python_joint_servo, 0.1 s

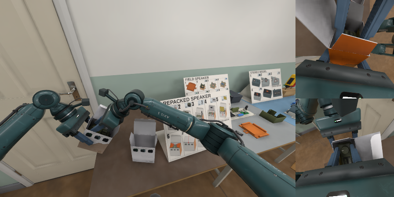R joints 70 -1 -67 88 -98 60 -17, 394 235 211, -8 79 -60, 99 10 0, 33. L joints 29 57 -12 116 94 -100 137, 391 260 160, 4 -49 -87, -99 -10 2, 65. Torso joints 363. Base. Camera 119 6 514, 86 5 -51, 6 -100 0
right.servo_j([1.217, -0.012, -1.174, 1.530, -1.714, 1.039, -0.304])
right.gripper.move(0.033)
left.servo_j([0.512, 0.999, -0.213, 2.021, 1.646, -1.750, 2.395])
left.gripper.move(0.065)
torso.move(0.363)
base.move(0.000, 0.000, 0.000)

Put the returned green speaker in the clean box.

right.servo_j([1.216, -0.014, -1.177, 1.531, -1.717, 1.036, -0.301])
right.gripper.move(0.000)
left.servo_j([0.514, 0.999, -0.209, 2.023, 1.651, -1.746, 2.393])
left.gripper.move(0.062)
